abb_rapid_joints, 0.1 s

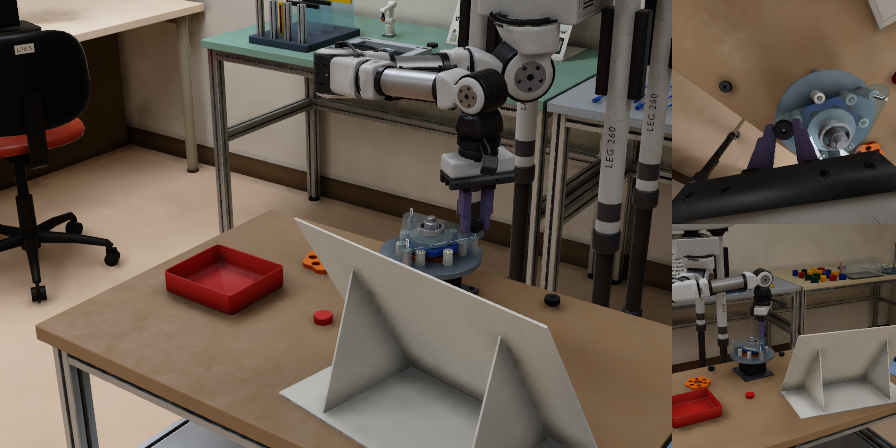R joints 48 93 -81 125 -82 96 -153, 617 101 920, 0 0 -100, 78 -63 0, 24. Torso joints 598. Base. Camera 2000 778 1591, -75 -52 -40, -56 83 -1
MoveAbsJ [47.6,92.7,-80.8,125.0,-82.5,96.0,-153.3], vmax, fine, tool0;
g_MoveTo 24.0;
Set_torso [597.8];
Set_base [0.0,0.0,0.0];

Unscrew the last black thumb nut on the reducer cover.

MoveAbsJ [47.6,92.8,-80.8,125.0,-82.4,95.9,-153.3], vmax, fine, tool0;
g_MoveTo 39.4;
Set_base [-0.1,-0.1,0.0];
